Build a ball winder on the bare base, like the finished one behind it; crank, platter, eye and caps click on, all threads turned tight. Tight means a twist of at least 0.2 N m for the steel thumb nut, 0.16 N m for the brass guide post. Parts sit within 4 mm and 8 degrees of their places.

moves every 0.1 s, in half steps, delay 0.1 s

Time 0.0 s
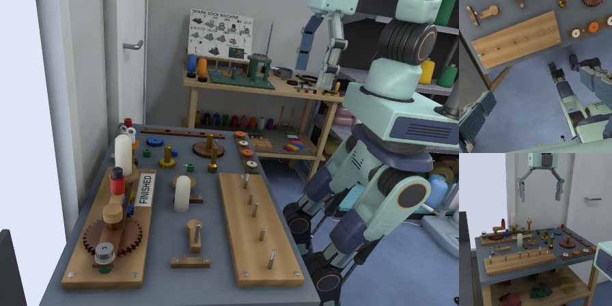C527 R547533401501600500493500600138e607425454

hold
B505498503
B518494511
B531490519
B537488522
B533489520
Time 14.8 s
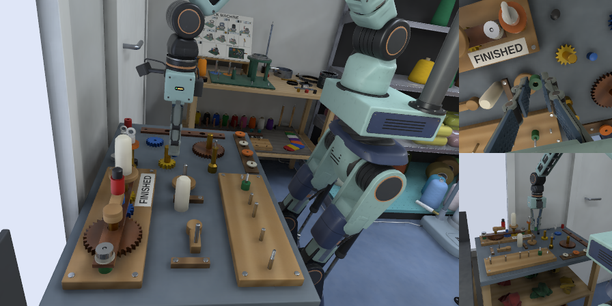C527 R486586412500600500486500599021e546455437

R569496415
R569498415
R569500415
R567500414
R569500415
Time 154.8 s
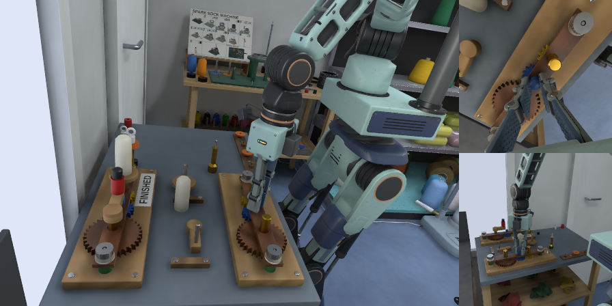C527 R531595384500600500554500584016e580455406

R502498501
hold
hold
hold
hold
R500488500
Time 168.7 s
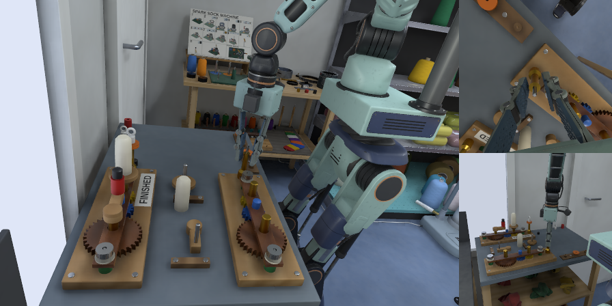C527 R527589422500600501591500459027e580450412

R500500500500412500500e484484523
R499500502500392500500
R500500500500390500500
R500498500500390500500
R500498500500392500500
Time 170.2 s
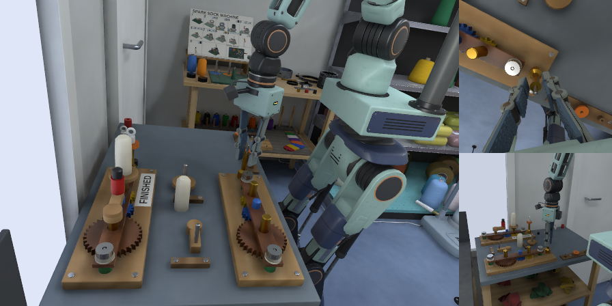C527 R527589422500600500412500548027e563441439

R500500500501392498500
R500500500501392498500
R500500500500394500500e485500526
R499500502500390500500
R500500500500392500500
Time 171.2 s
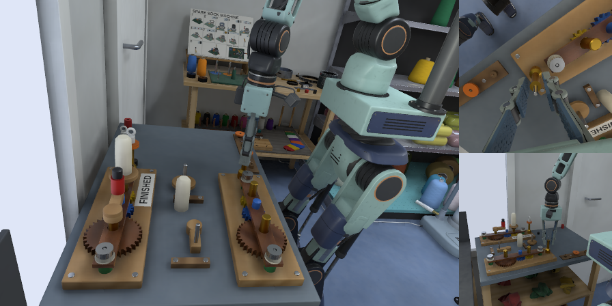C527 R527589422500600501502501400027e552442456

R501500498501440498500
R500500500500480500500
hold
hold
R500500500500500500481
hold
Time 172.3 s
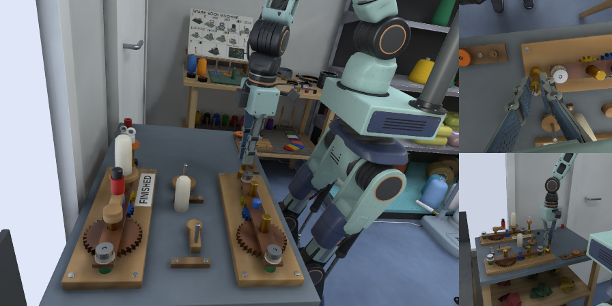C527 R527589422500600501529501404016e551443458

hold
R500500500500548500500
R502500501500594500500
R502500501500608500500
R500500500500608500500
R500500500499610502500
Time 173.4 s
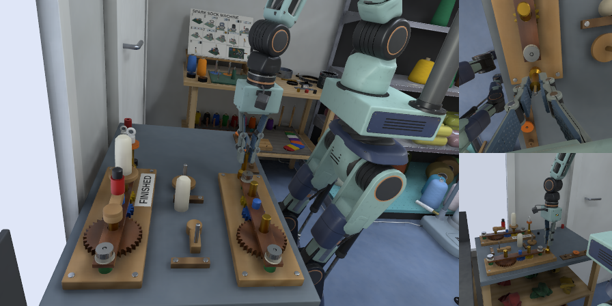C527 R527589422501600500400501495016e560440443

R500500500502610501500
R500500500502608501500
R500500500500608500500
R500500500500610500500
R501500498500610500500e526504462
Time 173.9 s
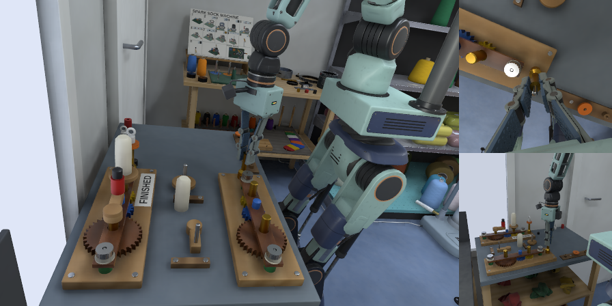C527 R527589422501600500447500585016e565441435

R501500498500606500500
R503500499500608500500
R502500501500610500500
R502500501500608500500
R502500501500608500500
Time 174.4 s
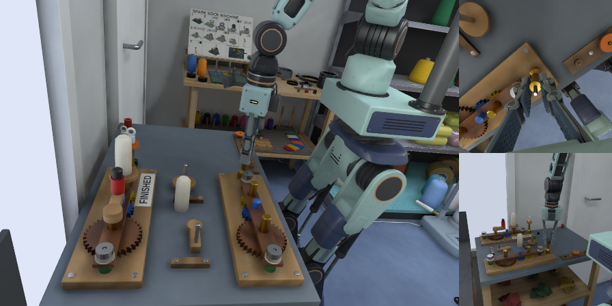C527 R527589422501600500546500589016e571443426

R503500499502608501500
R503500499502608501500
R503500499500608500500e527518458
R503500499500606500500
R503500499501610498500
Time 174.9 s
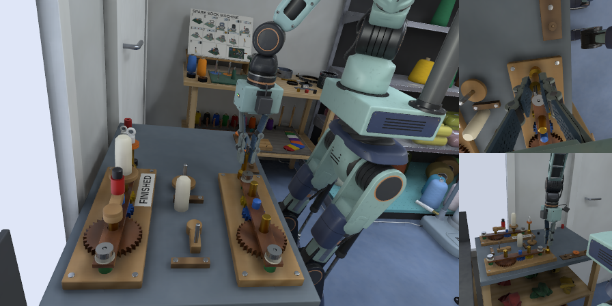C527 R526589422500600500600500505016e577447415

R504500500501602498511
R504500500500562500500
R503500502502522501500
hold
R498500499501492498500
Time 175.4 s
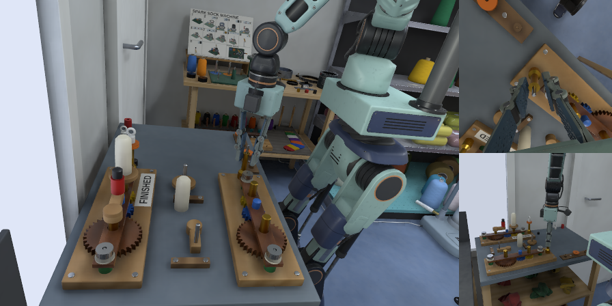C527 R527589422500600501590500457027e581450411

R500500500500454500500
R500500500500412500500
R499500502500392500500
R497500501500392500500e478484534
R500498500500392500500
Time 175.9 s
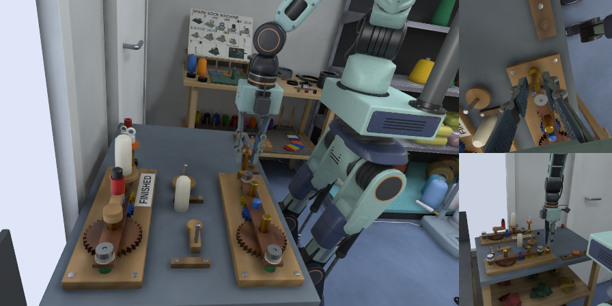C527 R527589422500600501595500532027e576446418

R500498500500392500500
R499500502500390500500
R500500500501390498500
R500500500501390498500
R500500500500390500500
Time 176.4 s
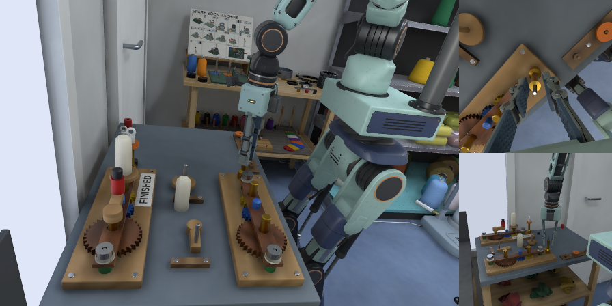C527 R527589422500600501520499598027e570442428

R500500500498390499500
R500498500500392500500e481494529
R499500502500394500500
R500500500501392498500
R498500499500392500500
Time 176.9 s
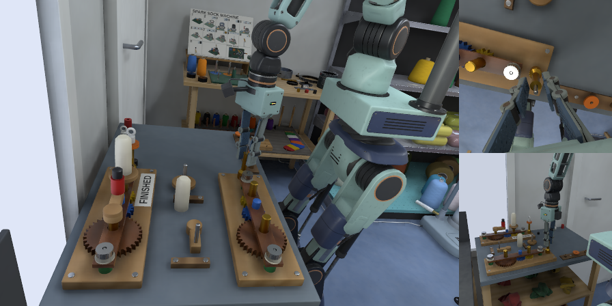C527 R527589422501600501424500565027e564441437

R500500500500392500500
R500500500500392500500
R500500500500392500500
R500500500500392500500e485500526
R499500502501392498500
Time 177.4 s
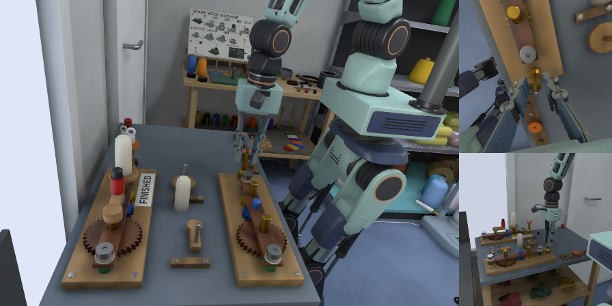C527 R527589422500600500405500468027e559440445

R500500500501392498500
R500500500500390500500
R500500500500392500500
R500500500500394500500
R499500502500390500500
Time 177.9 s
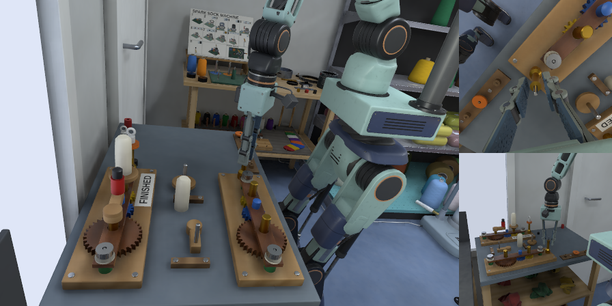C527 R527589422500600501480501402027e553441454

R499500502500398500500
R500502500500440500500
R500502500500480500500
hold
hold
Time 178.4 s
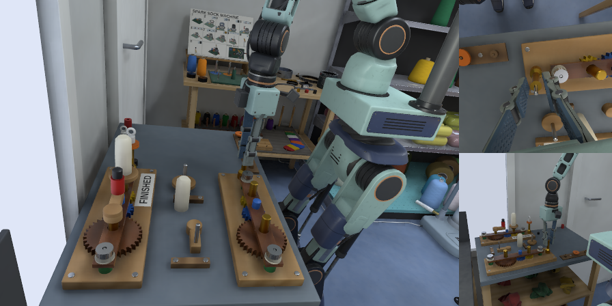C527 R527589422500600501529501404027e551443458

R500500500500502500481
hold
hold
hold
hold
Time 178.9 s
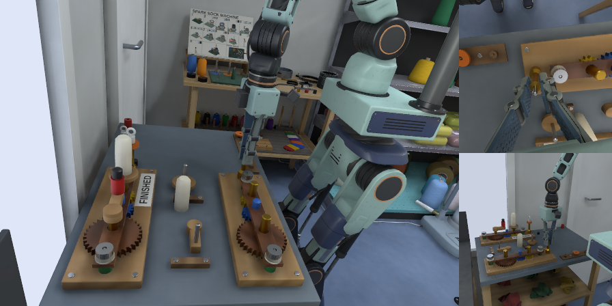C527 R527589422500600501529501404016e551443458

hold
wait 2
R502500501500546500500e511494481
R502500501500592500500
R502500501500608500500
R502500501500608500500
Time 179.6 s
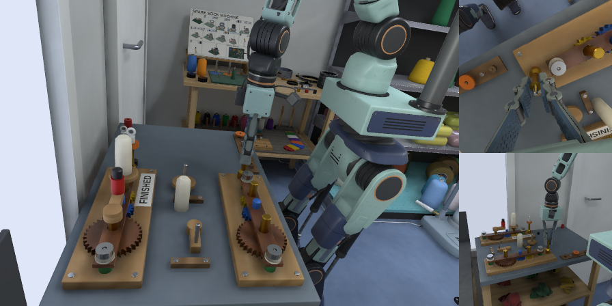C527 R527589422500600501474501403016e554441453

R502500501500610500500
R500500500500610500500e523496465
R500500500500608500500
R500500500500610500500
R500500500500608500500
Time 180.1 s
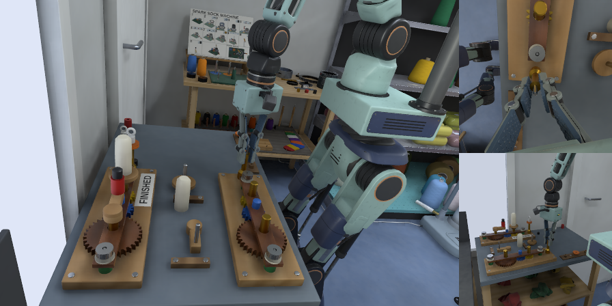C527 R527589422501600500403501475016e559441445

R501500498502608501500
R501500498502610501500
R501500498500610500500
R500500500500608500500
R500500500500610500500e525504461
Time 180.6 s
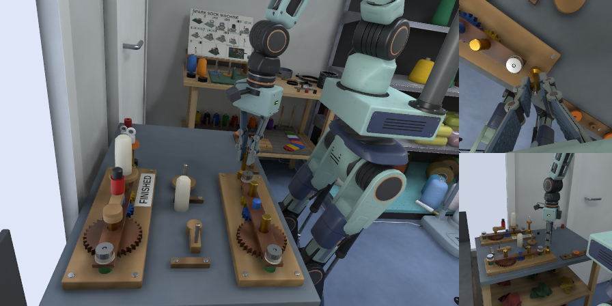C527 R527589422501600500430500572016e564441437

R501500498500608500500
R501500498502608501500
R500500500500606500500
R502500501500608500500
R502500501502608501500
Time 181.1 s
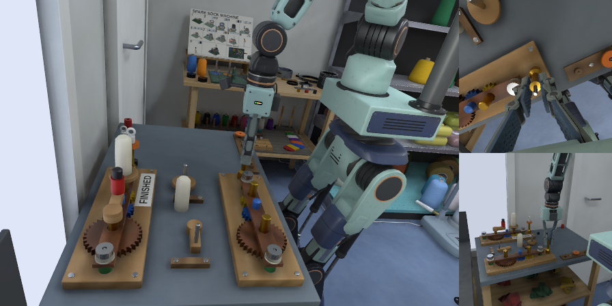C527 R527589422501600500526500597016e570443427

R502500501502610501500
R502500501500606500500
R503500499500610500500
R503500499501608498500
R503500499501610498500e527522458
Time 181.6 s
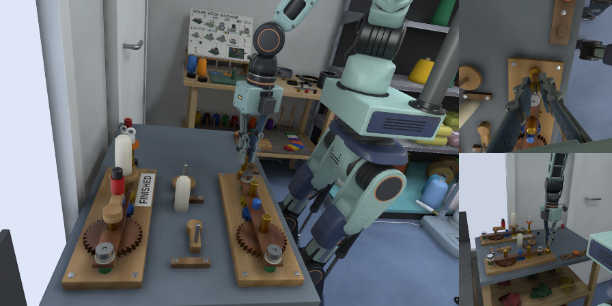C527 R527589422500600500597500526016e576446418

R504500500500610500500
R504500500502600501511
R504500500503562499500
R502500501
R499500502500502500500
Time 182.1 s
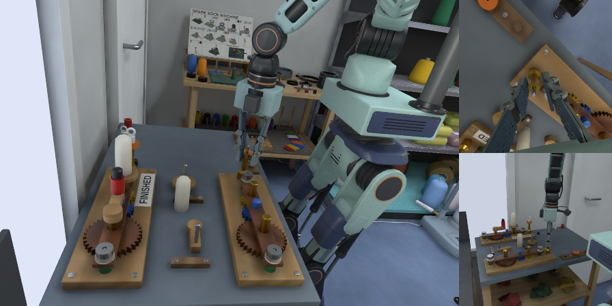C527 R527589422501600501590500457027e581451410

R499500502500492500500
R500500500500454500500
R500500500500412500500
R499500502500394500500e479480532
R500500500500388500500
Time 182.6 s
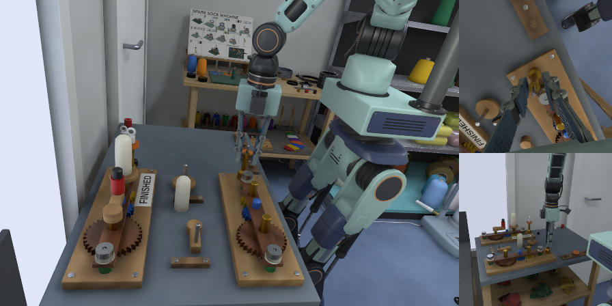C527 R527589422500600501599499511027e577447416

R501500498500390500500
R498498499498390499500
R499500502498390499500
R499500502500392500500e480490530
R500500500500392500500
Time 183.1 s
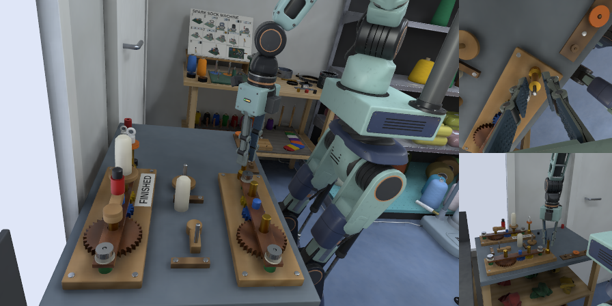C527 R527589422500600500540499592027e571443426

R500500500500392500500
R500500500500392500500
R500498500500390500500
R500498500501390498500
R500500500501394498500
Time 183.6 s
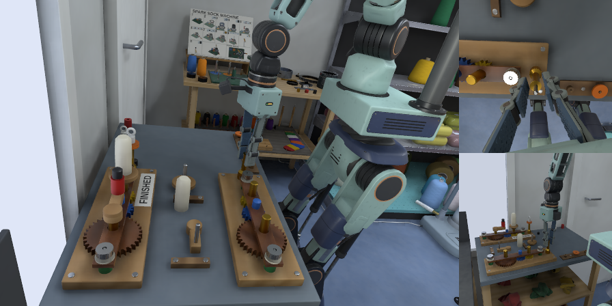C527 R527589422501600501441500581027e565441435

R498500499500392500500
R499500502500392500500
R499500502500390500500
R500500500500394500500e485500526
R500500500500392500500
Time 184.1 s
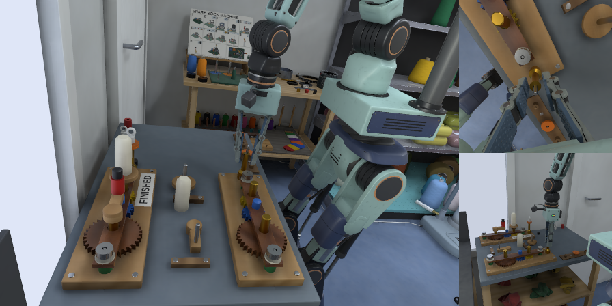C527 R527589422500600501401500490027e560440443

R500500500500390500500
R500500500501392498500
R500500500501394498500
R500500500500392500500
R500500500500392500500e483504530
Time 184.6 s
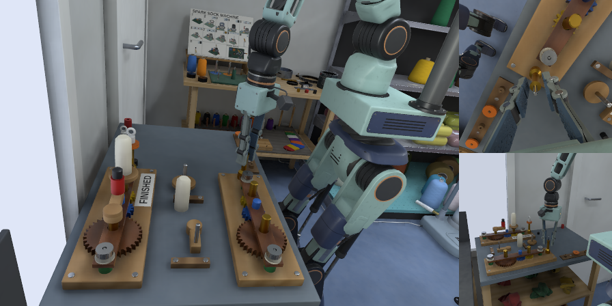C527 R527589422500600501459501409027e555441452

R500500500500390500500
R500502500500392500500
R501502503501392498500
R499500502501400498500e480510530
R498500499498440499500
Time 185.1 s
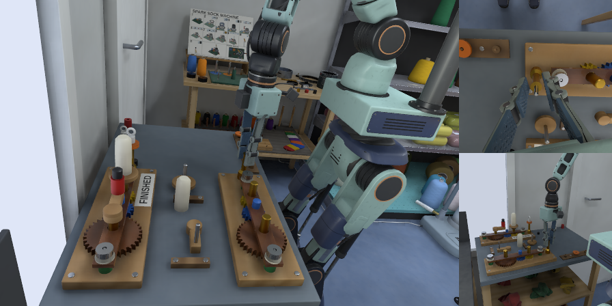C527 R527589422501600501557501418027e549444461

hold
R500502500500498500500
hold
R500500500500500500481
hold
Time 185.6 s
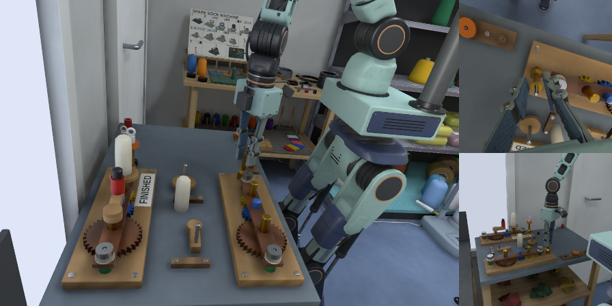C527 R527589422501600501564500423027e549444461

hold
hold
hold
hold
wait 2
R499500502500546500500
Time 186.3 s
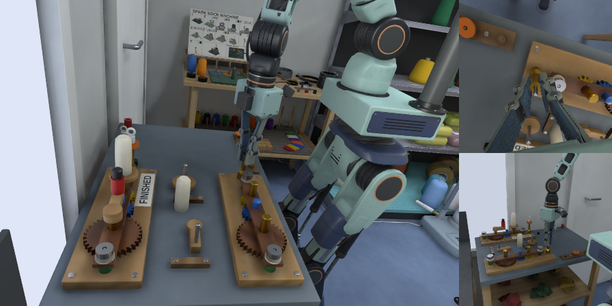C527 R527589422501600500564500423015e549444461

R499500502500590500500
R500500500500606500500
R500500500500606500500
R500500500500608500500
R500500500500608500500
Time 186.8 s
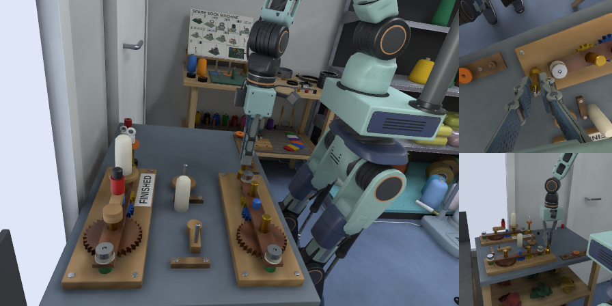C527 R527589422501600500485500401015e553442454

R500500500502606501500e525492461
R500500500502606501500
R500500500500606500500
R500500500500606500500
R500500500500606500500
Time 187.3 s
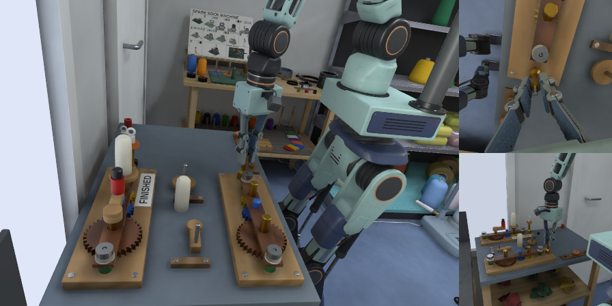C527 R527589422501600500408501462015e558441445

R502500501502604501500
R502500501502604501500
R502500501500606500500e523500465
R502500501500604500500
R502500501500606500500
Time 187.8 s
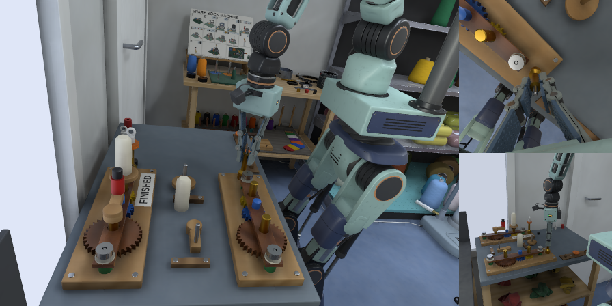C527 R527589422501600500419500558015e564441436

R502500501500606500500
R503500499500608500500
R503500499500606500500
R503500499500606500500
R503500499500604500500
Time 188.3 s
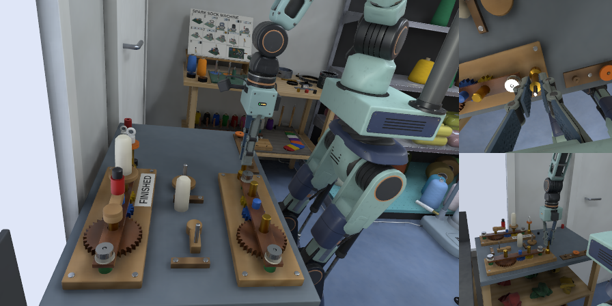C527 R527589422500600500508500600015e569443428

R503500499500604500500
R503500499500604500500e527514460
R503500499500606500500
R503500499500604500500
R503500499501608498500
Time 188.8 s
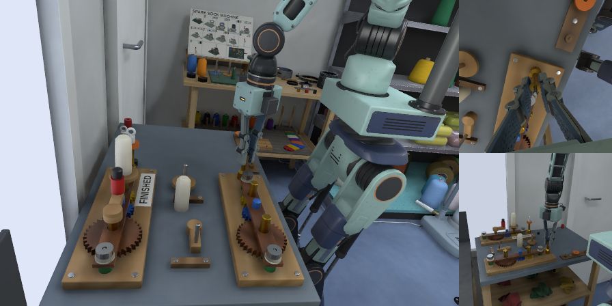C527 R527589422500600500589500546015e575446418

R503500499503604499500
R503500499502606501500
R503500502500606500500
R505500503500602500500e524524465
R504500500500564500500
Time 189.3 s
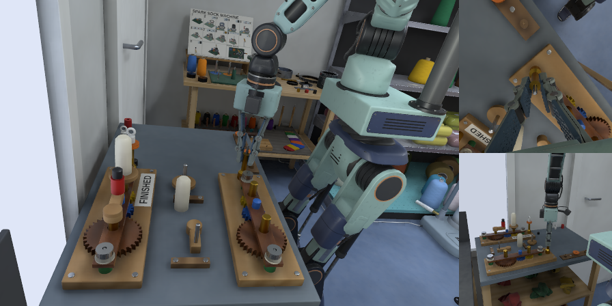C527 R526589422500600500587500451016e581452409

R504500500500524500500
R504500500501504498500
hold
hold
R500500500500500500500
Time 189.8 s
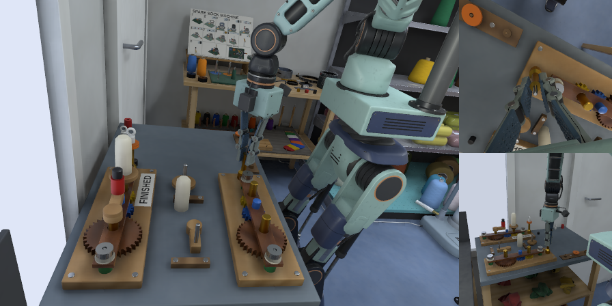C527 R526589422500600501576500435016e582453408

hold
hold
hold
R500500500500500500519
hold
hold
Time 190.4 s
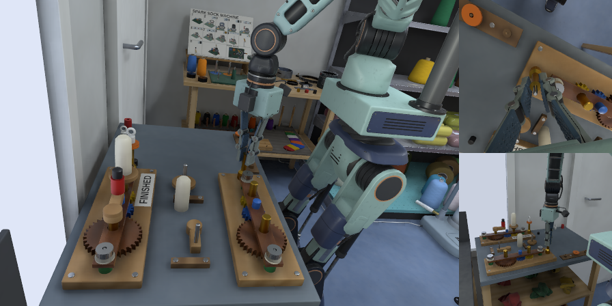C527 R526589422500600500575500434022e582453408

hold
R502500501500496500500
R502500501500470500500
R503500499500436500500
R502500501500420500500
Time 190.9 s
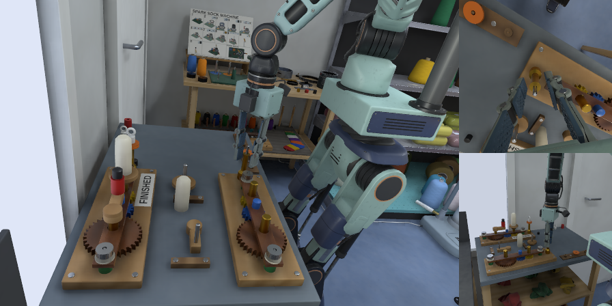C527 R527589422500600501585500447035e581451410

R502500501500416500500
R500498500500416500500
R500498500501414498500e484488523
R500500500501416498500
R500502500500420500500
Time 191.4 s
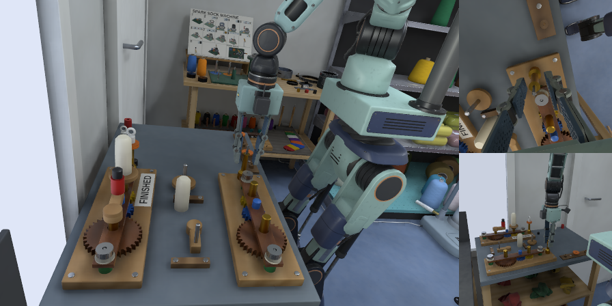C527 R527589422501600501597499526035e576447417

R499512502500448500500
R500526500500480500500
R501534498
R500538500
R500534500
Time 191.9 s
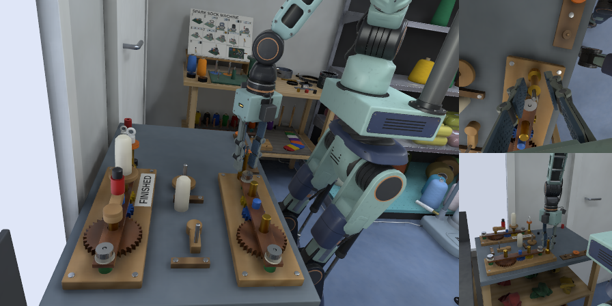C527 R527595422500600501583499555035e569449418

R500528500
R500516500
hold
hold
R500498500498500499477
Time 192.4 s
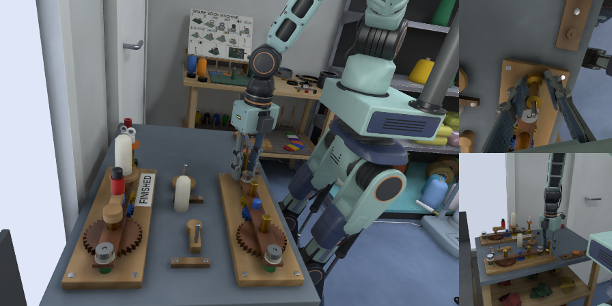C527 R527600422500600501584499555035e566452418

hold
hold
hold
hold
hold
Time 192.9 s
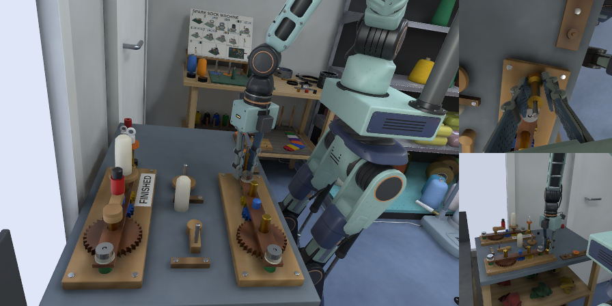C527 R527600422501600500584499555024e566452418

R502500501500512500500e507504488
R502500501500522500500
R502500501502528501500
R500500500500500500500
hold
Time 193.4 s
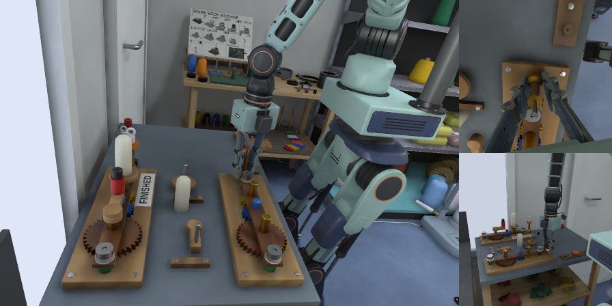C527 R527600422500600500590500544024e567452416

hold
hold
hold
R500500500500500500500
R500500500500510500500
R500500500500520500500
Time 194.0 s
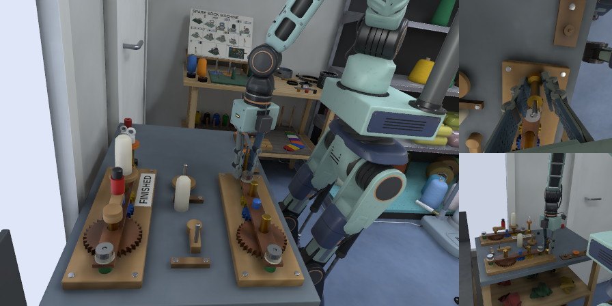C527 R527600422500600500588500547024e567452417

R500500500500516500500
hold
hold
R502500501500516500500
R502500501500530500500
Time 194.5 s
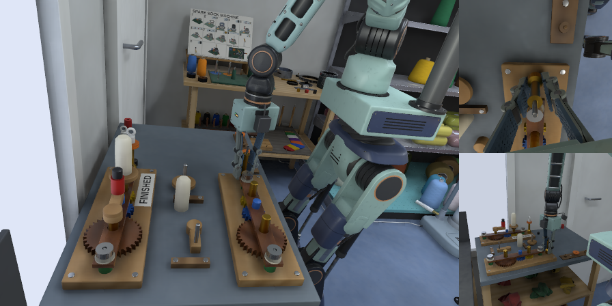C527 R527600422500600500592500538024e568452416

R502500501500522500500
hold
hold
R502500501500516500500
R502500501501530498500
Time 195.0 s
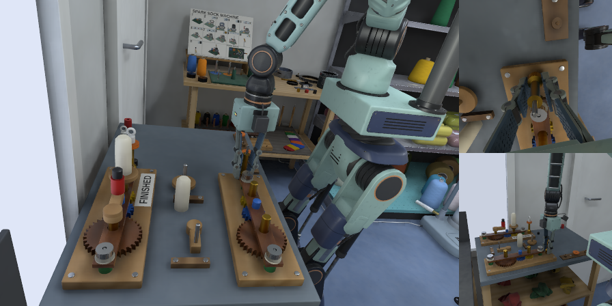C527 R527600422500600500597500525024e569453415

R502500501501522498500
R502500501500508500500
hold
hold
R502500501500510500500
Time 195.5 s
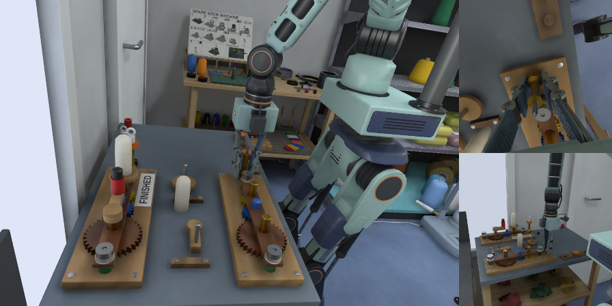C527 R527600422500600500599500513023e569453414

R502500501500516500500
R502500501500512500500
hold
hold
R502500501500502500511
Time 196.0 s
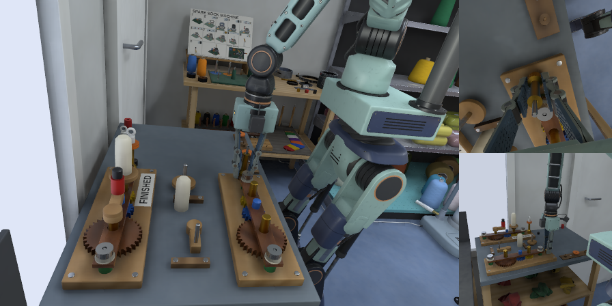C527 R527600422500600500600500506023e570454413

hold
hold
hold
hold
hold
R500470500
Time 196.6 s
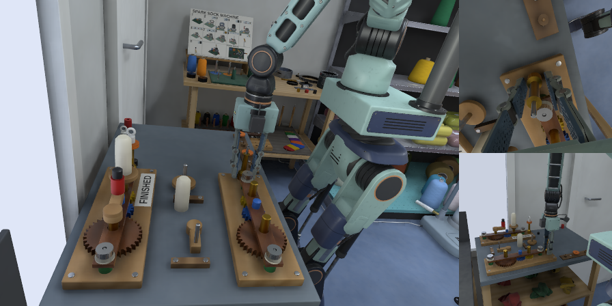C527 R527600422500600500600500505035e570454413

R502438501501500498500
R501416503503498499500
R501412510503496499500e561454523
R507438536500484500500e533458535
R510474568500472500508e497466546
